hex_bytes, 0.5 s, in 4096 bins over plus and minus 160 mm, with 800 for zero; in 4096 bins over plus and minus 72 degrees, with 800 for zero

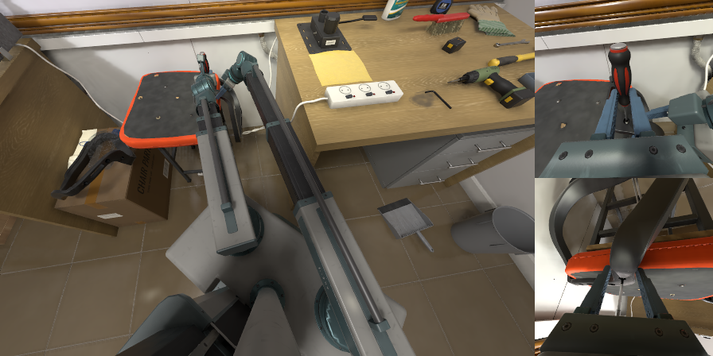R -233 619 786, -64 74 21, -27 4 -96, 47. L -268 521 794, -18 33 93, 98 0 19, 20. Camera 1211, 0 89 45, 100 0 0

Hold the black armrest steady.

7FF80180180080080086C7E77FE81282D8007ECFFF
